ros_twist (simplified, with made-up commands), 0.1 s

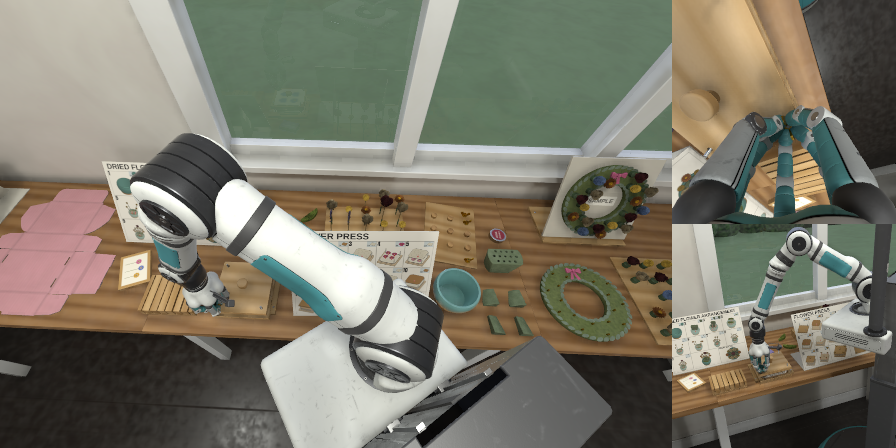R 463 296 79, 1 0 -100, 38 92 0, 6, tips 0 -9 146, 15 -5 146, 10 11 147, -3 8 148, -9 -2 147. Base. Camera 5 152 942, 49 -30 -82, -52 -86 0

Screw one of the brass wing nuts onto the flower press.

twist: {linear: {x: -0.016, y: -0.004, z: -0.009}, angular: {x: 0.01, y: 0.06, z: -1.59}}
gripper: {position: 0.000}
thumb: {thumb_x: 0.000, thumb_y: 0.000, thumb_z: 0.000}
index: {index_x: 0.000, index_y: 0.000, index_z: 0.000}
middle: {middle_x: 0.000, middle_y: 0.000, middle_z: 0.000}
ring: {ring_x: 0.000, ring_y: 0.000, ring_z: 0.000}
little: {little_x: 0.000, little_y: 0.000, little_z: 0.000}
cmd_vel: {linear: {x: 0.000, y: 0.000}, angular: {z: 0.00}}
